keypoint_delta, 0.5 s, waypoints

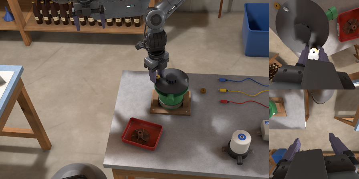R -231 816 1095, 0 100 0, -100 0 -7, 94. L 33 1003 966, 0 100 0, -74 0 -67, 34. Base. Camera 1973, -5 74 67, 100 6 0

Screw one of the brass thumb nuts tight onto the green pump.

R501500500 L500500500546500477454500521 B500500500
